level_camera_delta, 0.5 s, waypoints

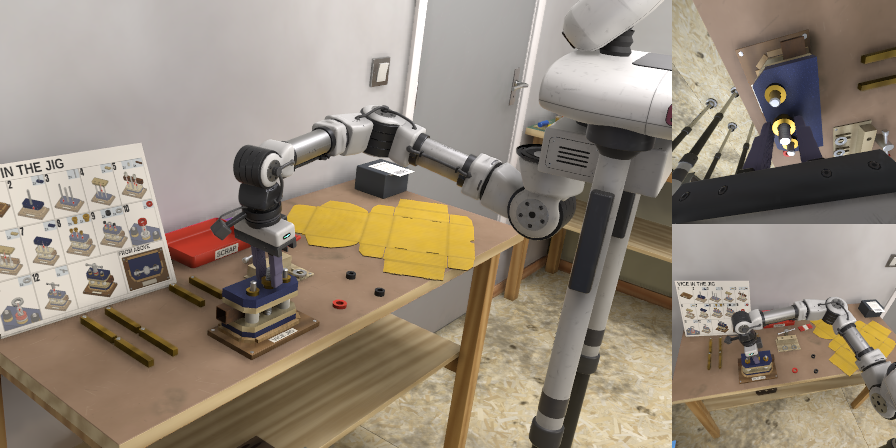R -71 609 1246, 13 98 15, -76 0 65, 28. Base. Camera 1547, 3 37 93, 100 -9 0

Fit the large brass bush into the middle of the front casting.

R500500500500500500511
